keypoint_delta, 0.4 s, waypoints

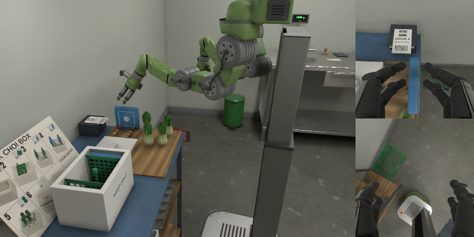R 153 572 1722, -7 99 13, 93 1 37, 126, tips 18 -74 147, 18 74 147, -18 74 147, -18 -74 147. L -302 565 1423, -56 82 11, 19 0 98, 33, tips 18 24 147, 18 -24 147, -18 -24 147, -18 25 147. Base. Camera 759, 0 44 90, 100 1 0

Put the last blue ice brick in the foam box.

R500501501i500500500m500500500 L499509500502500505500500496t500500500i500500500m500500500r500501499 B500500500
